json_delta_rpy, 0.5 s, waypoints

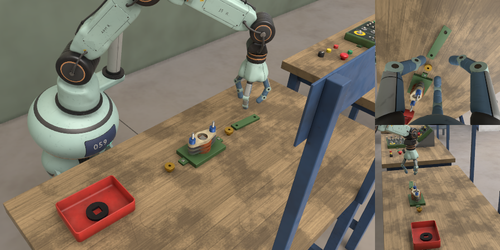R 455 294 112, -1 0 -100, 98 -22 -1, 53, tips 0 -35 147, 30 17 146, -30 17 147. Base. Camera 911 -649 791, -47 63 -61, 78 62 5

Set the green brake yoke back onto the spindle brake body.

{"arm": {"position": {"x": 3.4, "y": 18.1, "z": -72.0}, "rotation": {"roll": 0.4, "pitch": -0.3, "yaw": -0.2}, "thumb": {"thumb_x": 0.0, "thumb_y": -0.1, "thumb_z": 0.0}, "index": {"index_x": 0.1, "index_y": 0.0, "index_z": -0.1}, "middle": {"middle_x": -0.1, "middle_y": 0.1, "middle_z": -0.1}}, "base": {"forward": -0.1, "left": 0.0, "turn_left": 0.0}}
